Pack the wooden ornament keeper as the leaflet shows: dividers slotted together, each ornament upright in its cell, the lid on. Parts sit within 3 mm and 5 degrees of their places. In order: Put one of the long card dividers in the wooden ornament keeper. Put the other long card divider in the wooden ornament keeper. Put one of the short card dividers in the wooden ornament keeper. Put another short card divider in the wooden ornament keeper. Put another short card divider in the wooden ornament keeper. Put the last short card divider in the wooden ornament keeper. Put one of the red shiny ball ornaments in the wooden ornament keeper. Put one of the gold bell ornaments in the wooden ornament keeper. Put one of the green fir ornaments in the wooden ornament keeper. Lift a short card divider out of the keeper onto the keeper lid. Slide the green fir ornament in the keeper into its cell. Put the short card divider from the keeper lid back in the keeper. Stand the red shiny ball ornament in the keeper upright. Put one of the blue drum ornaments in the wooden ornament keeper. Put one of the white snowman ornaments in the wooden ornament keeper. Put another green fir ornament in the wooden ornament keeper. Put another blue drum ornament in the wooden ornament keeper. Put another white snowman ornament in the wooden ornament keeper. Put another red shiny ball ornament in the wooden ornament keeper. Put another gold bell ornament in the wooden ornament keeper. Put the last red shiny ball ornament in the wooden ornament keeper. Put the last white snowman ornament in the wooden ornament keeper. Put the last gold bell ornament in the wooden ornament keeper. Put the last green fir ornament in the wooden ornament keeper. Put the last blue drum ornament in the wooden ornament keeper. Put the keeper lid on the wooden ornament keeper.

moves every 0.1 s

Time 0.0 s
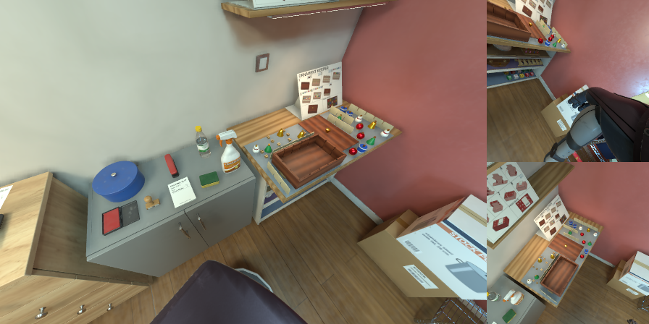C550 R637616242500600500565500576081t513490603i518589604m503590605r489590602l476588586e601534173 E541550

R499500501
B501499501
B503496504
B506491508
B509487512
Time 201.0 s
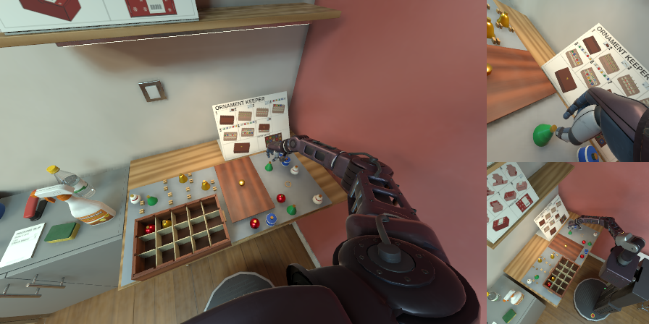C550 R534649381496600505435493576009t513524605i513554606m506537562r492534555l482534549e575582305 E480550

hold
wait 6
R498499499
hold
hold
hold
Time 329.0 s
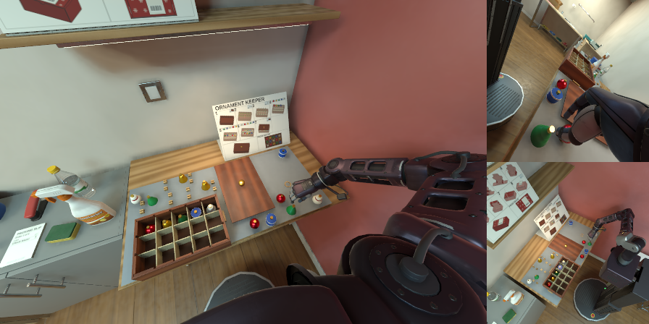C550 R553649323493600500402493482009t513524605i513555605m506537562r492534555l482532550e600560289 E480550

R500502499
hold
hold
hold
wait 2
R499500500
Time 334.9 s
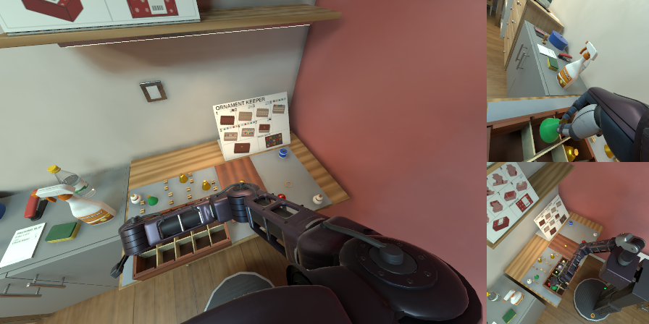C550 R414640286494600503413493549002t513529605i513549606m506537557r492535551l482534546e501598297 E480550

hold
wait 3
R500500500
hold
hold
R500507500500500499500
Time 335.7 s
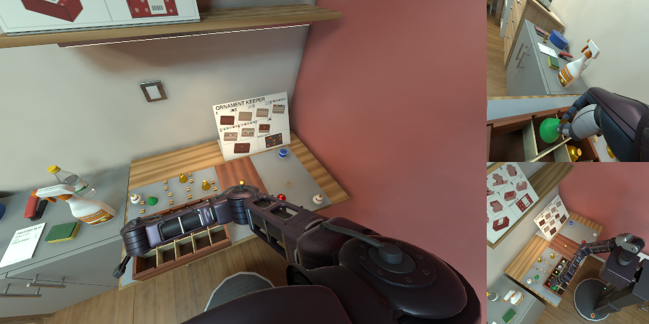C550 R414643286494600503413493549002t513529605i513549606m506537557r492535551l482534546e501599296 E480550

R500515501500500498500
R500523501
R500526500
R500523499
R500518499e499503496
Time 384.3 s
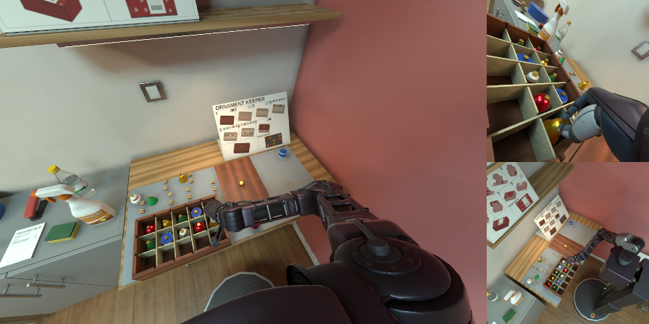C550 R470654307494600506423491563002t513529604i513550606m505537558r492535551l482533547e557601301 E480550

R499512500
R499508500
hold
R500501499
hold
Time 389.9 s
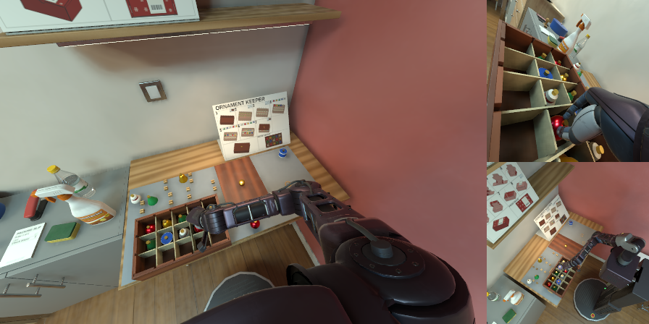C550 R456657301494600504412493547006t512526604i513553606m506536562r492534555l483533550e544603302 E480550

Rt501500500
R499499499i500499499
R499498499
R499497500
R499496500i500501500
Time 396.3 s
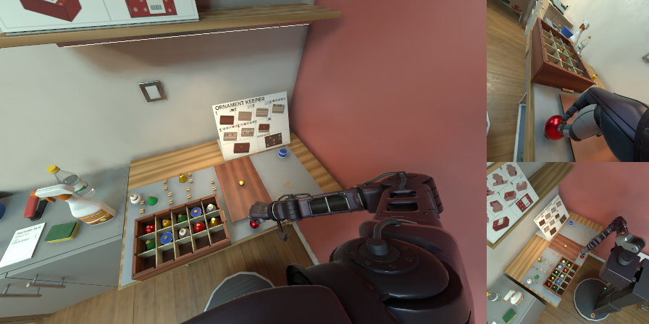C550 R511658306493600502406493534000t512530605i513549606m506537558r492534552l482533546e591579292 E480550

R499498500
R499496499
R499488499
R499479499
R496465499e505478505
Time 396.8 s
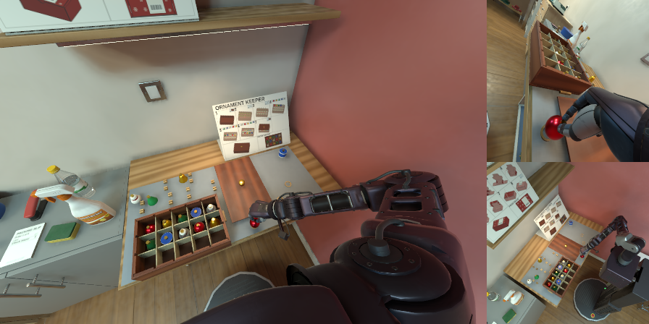C550 R511655306493600502406493534000t513530605i513549606m506537558r492534552l482533546e593576292 E480550

R490457496e504478506
R476458491
R461467485500499499500
R447481481
R439492478
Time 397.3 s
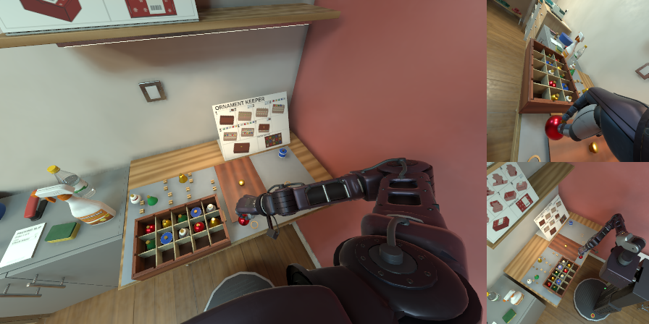C550 R497636301494600502406493533000t513530605i513549606m506537558r492534552l482533546e586576299 E480550

R434499475
R433500475e431540519
R434499475e427534513
R435499475e426528507
R434499474e425524500
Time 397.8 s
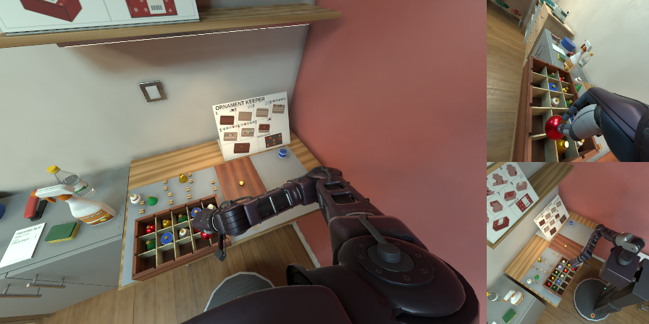C550 R465636289494600502406494533000t513530605i513549606m506537558r492534552l482533546e552595308 E480550

R435500475e427519494
R439499476e433513489
R446500478e442509487
R459504484e459506487
R472510489
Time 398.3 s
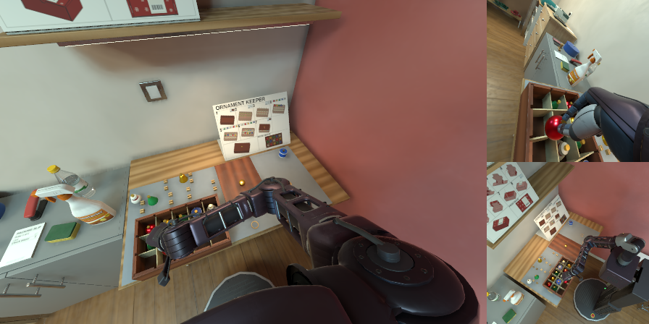C550 R439636279494600502406494533000t513530605i513549606m506537558r492534552l482533546e521601303 E480550

R485515494
R494516497
R498511499
hold
Rt500506498m500500499r499500499l500501500
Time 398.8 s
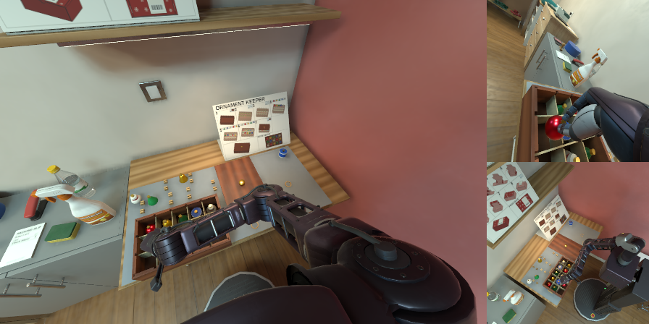C550 R433642277494600502406493533000t513530605i513549606m506537558r492534552l482533546e518604300 E480550

hold
R500500499
hold
hold
R500507500
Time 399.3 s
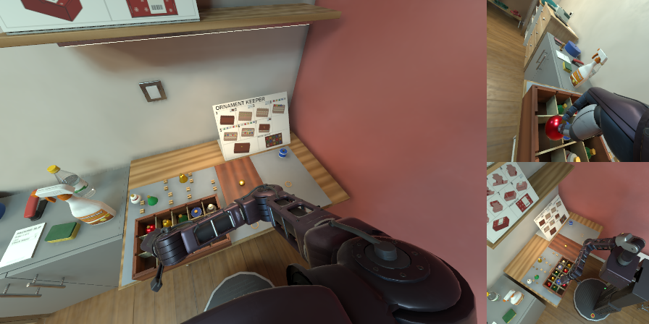C550 R433643277494600502406493533000t512530605i513549606m506537557r491534551l482534546e518604300 E480550

R500515500498500500500
R500522499
R500525499
R500522499
R500517499
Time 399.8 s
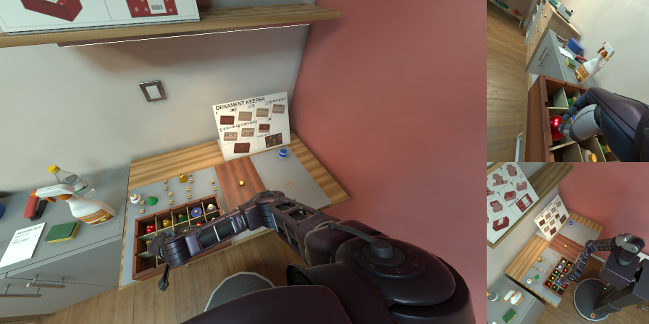C550 R433653277494600500406494533000t512530604i513549606m506537557r491534551l482534546e520607296 E480550

R499511500500500500500e499500499
R499507500
R499503499
R500501499
hold
hold
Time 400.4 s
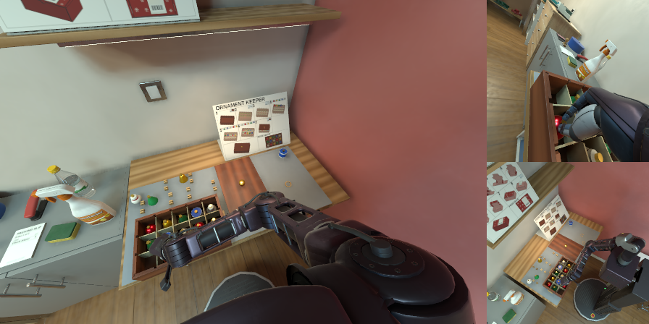C550 R433656277494600500406494533000t512530604i513549606m506537557r491534551l482534546e520608296 E480550

hold
Rt500503499i500497499
Rt500499500i500499500
Rt500498500i500502500
Rt500496500i499504500
Rt500496500i499505500
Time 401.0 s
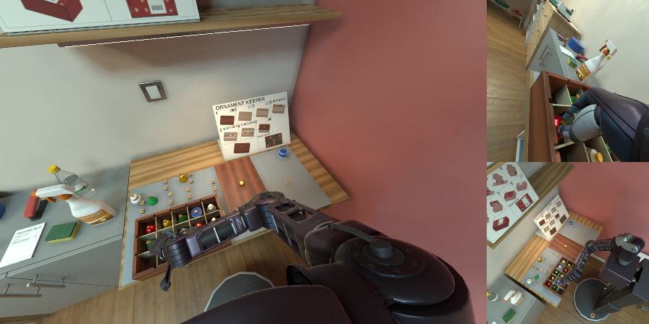C550 R433656277494600500406494533005t512527605i513552606m506537557r491534551l482534546e520608296 E480550

Rm500500501r500500501l500500501
Rt501498500m500499503r500500502l500499502
Rr500499502
Rm500500503r500499502l501499502
Rr500500502
Rl500500501
Rm499500501r500500501l500500501
Rr500500501
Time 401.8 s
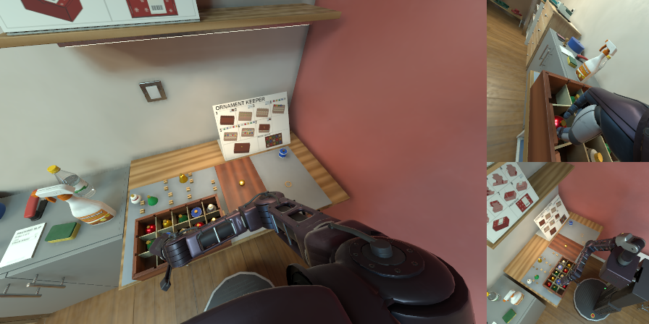C550 R433656277494600500406494533009t513524605i512555606m506536561r491534555l482533549e520608296 E480550

R500499500
R500492500
R499483499
R499471499
R499464499
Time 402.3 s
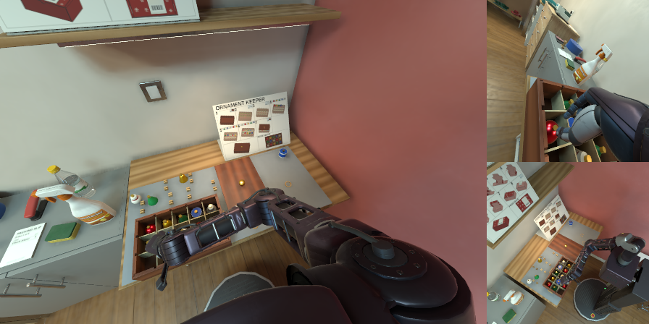C550 R433648277494600500406494533009t513524605i512555606m505536562r491534555l482533550e520606298 E480550

R500468500
R499477499
R500488499
hold
hold
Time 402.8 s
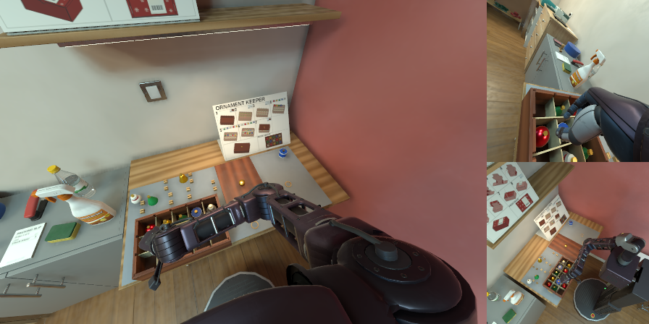C550 R433640277494600500406494533009t513524605i512555606m505536562r491534555l482533550e518603300 E480550

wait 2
B500500501
B504501509
B510503525
B516505542
B521507555
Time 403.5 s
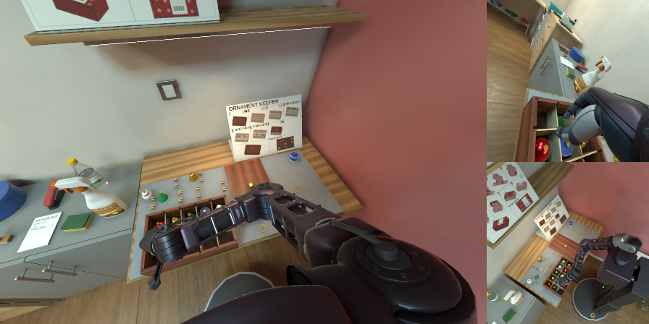C550 R433639277494600500406494533009t513524605i512555606m505536562r491534555l482533550e520603300 E480550

B524509563
B525509566
B524508562
B521507555
B515506541
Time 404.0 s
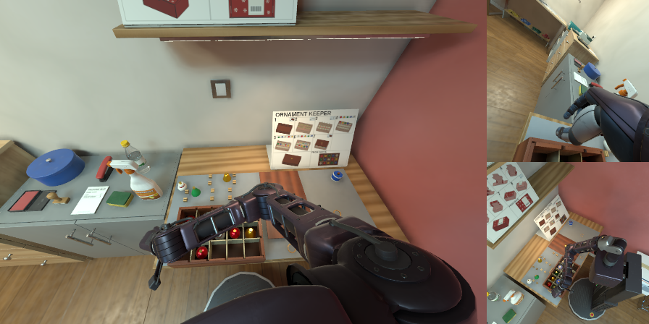C550 R433640277494600500406494533009t513524605i512555606m505536562r491534555l482533550e521603299 E480550

R500499498 B509503524
hold
hold
hold
hold
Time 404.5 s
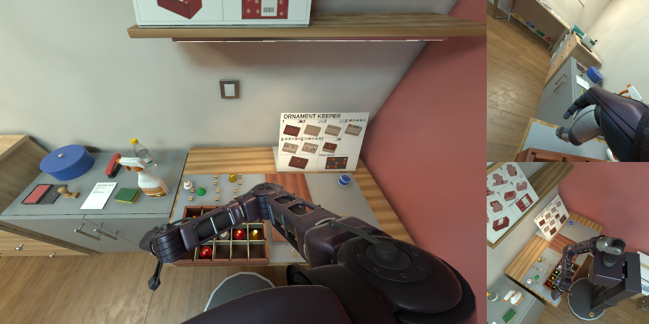C550 R433639277494600500406494533009t513524605i512555606m505536562r491534555l482533550e518603301 E480550

hold
hold
hold
hold
R500500509500501500500
R500500521500503500500
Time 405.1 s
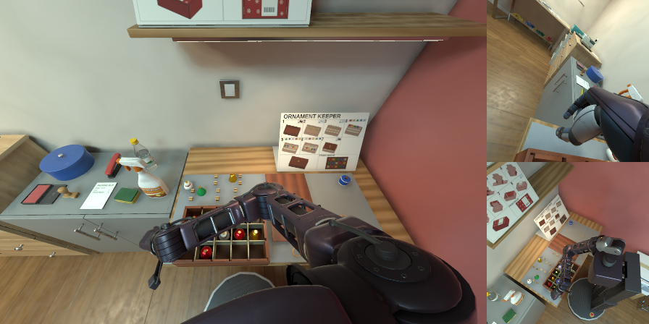C550 R433640278494600500406494534009t513524605i512555606m505536562r491534555l482533550e518603301 E480550

R499500538500505500500
R499500551501507500500
R500500561501508500500e510485516
R500499566501509500500e508483516
R500499568501510500500e505483514
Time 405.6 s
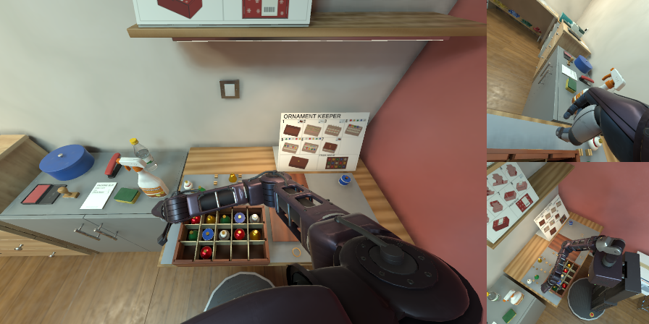C550 R433639304494600502411494545009t513524605i512555606m505536562r491534555l482533550e523597307 E480550

R500500568501510500500e501484512
R499500568501509500500
R499499568501509501500
R499499563501509501500
R500502556501509500500
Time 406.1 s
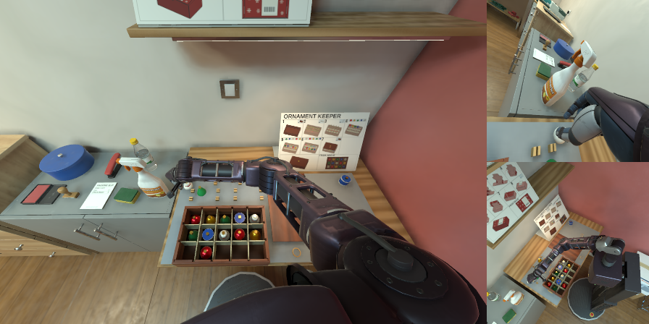C550 R433639338494600503419494558009t513524605i512555606m505536562r491534555l482533550e521589312 E480550

R500509542501507500500
R499516529502504500500
R499521514
R499521505
R499513499
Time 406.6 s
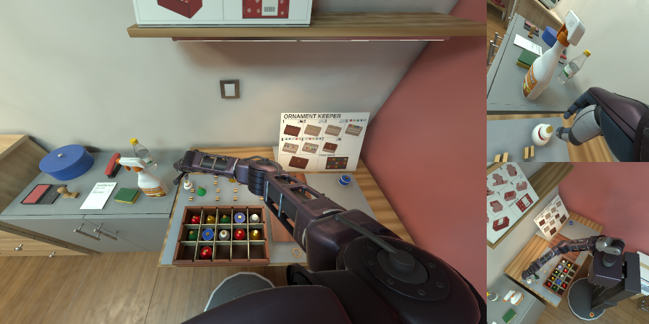C550 R433646352495600504423493564009t513524605i512555606m505536562r491534555l482533550e514589310 E480550

hold
hold
hold
hold
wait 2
R500507498
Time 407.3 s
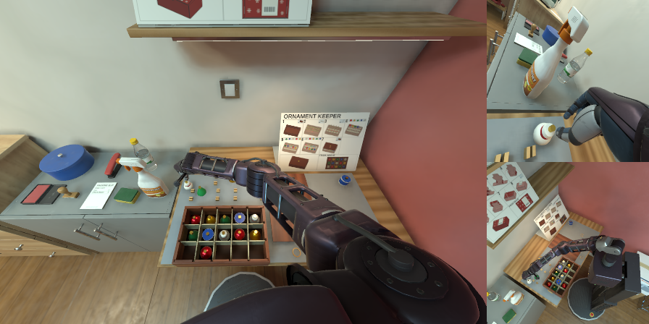C550 R433649352495600505423493564009t513524605i512555606m505536562r491534555l482533550e513590309 E480550

R499515498
R499518498
R499515498500500500500
R499513498
R500511499
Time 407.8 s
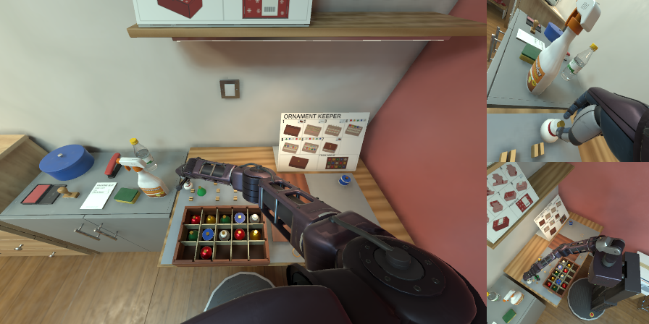C550 R433656352495600504423493563009t513524605i512555606m505536562r491534555l482533550e510592306 E480550

R500507499
hold
hold
hold
Rt500505500i501493500
hold
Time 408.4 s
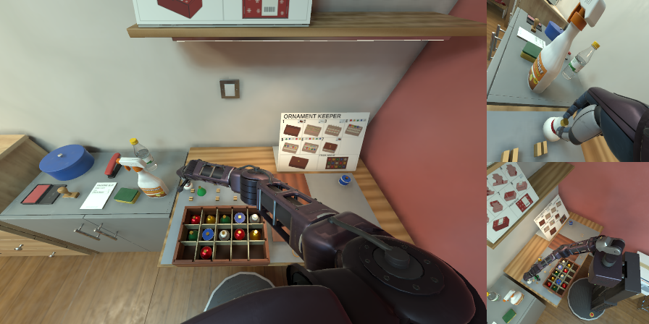C550 R433658352495600504423493564005t513527605i513552606m505536562r491534555l482533550e509593305 E480550

R500499499t500505500i501493500
Rt500505500i501495500
Rt500502499i501495498
Rt500505498i501491497m500500499r500500499l500500499
Ri501492497m500500498r500500498l501500498
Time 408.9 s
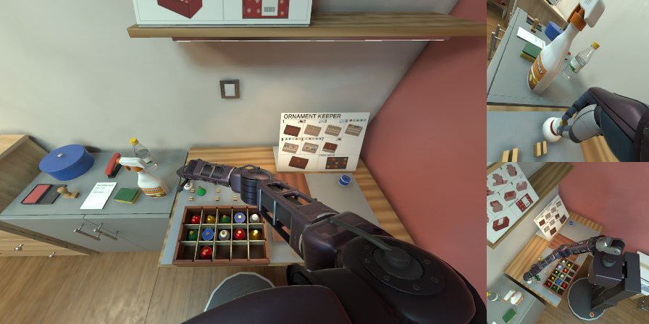C550 R433658352495600504423493564002t512528605i513548606m505536561r491534555l482533549e509592306 E480550

Rt501508498m500500497r500500497
Ri501493498l501501498
hold
Ri501492498m500500498r500501498l500501499
R500498499
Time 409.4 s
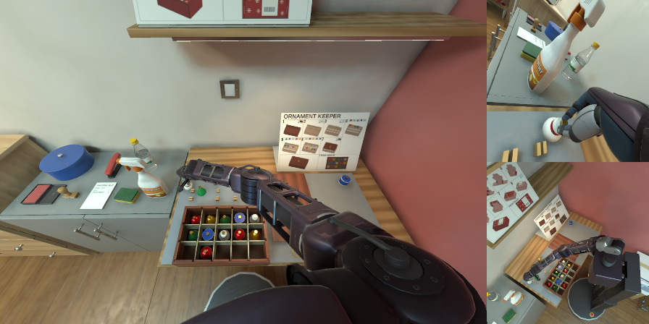C550 R433658352495600504423493564002t513529605i513549606m505536558r491534551l482534547e509593306 E480550

R500491499
R499482499e509492509
R499469497
R501460494
R503458486
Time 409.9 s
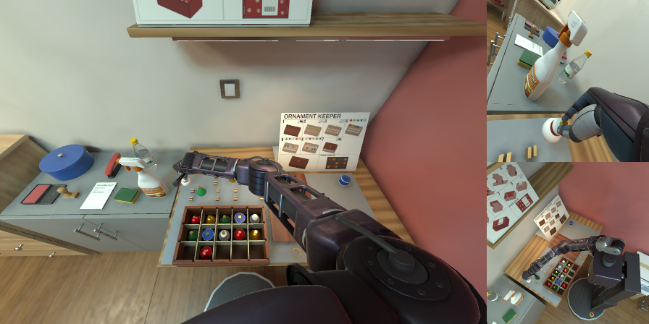C550 R433645351495600505423493564002t513528605i513548606m505536557r491535551l482534547e514589310 E480550

R505465478500498500500
R506475471500488500500
R508485466499478500500
R510493456499472500500e526493508
R513498446499470500500
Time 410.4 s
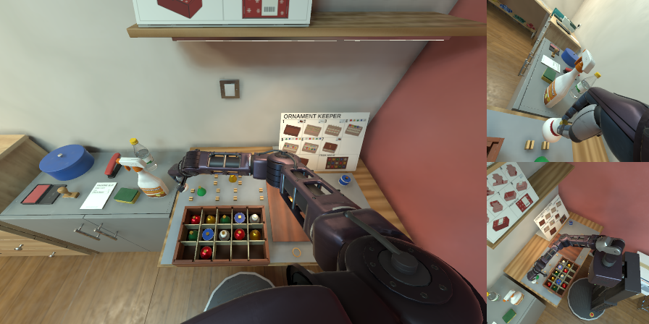C550 R437636334493600503408493539002t513528605i513548606m505536557r491535551l482534547e526586315 E480550

R514500439500469500500
R515500436500469500500
R514500435499470499500
R514500436499470499500
R514500437499470499500
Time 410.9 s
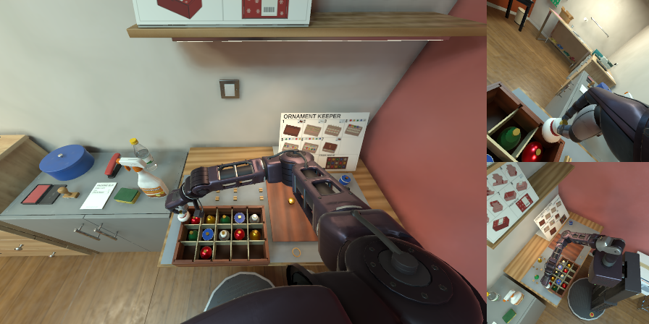C550 R445636303493600500401493488002t513528605i513548606m505536557r491535551l482534547e536586316 E480550

R514500439499470500500e500494503
R512500446499472500500
R509502456499476500500
R506506467499483500500
R504511478499491500500
